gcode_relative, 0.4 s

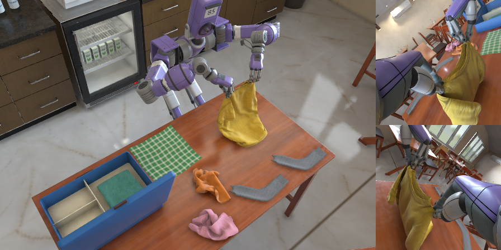R 510 -105 274, 18 17 -97, 71 66 25, 0, tips 14 43 124, 22 52 126, 5 46 124, -13 47 122. L 510 64 275, 19 -17 -97, -71 66 -25, 0, tips 15 -42 125, 21 -53 126, 3 -50 126, -13 -47 121. Base. Camera 1343 -1045 1486, -49 41 -77, 61 79 3

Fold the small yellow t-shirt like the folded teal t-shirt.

T1 G91 G1 X48.3 Y0.1 Z54.8 A4.4 B-6.1 C-6.0 S0.0
T2 G91 G1 X47.7 Y-0.2 Z54.8 A-4.6 B-6.0 C6.0 S0.0
